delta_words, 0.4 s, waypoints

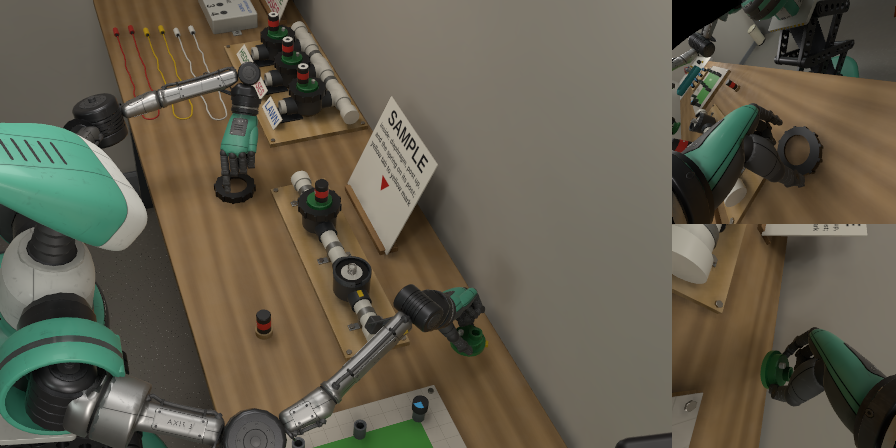R 275 1230 1012, 56 83 -9, 16 1 99, 29, tips 15 16 124, 15 76 125, 6 43 65, -10 40 58, -21 40 52. L -189 1265 1490, 0 100 0, 19 0 98, 62, tips 15 5 125, 15 -99 126, 6 -43 74, -10 -41 66, -21 -39 60. Base. Camera 1317, 2 69 72, 100 -3 0

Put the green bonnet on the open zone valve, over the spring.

R left 60 up 30 away 40 cw 18 close 14t501522496i502478495m500501498r499501499l500500499 L right 0 open 1t500501500i500500499m500500500l500500501 B500500500
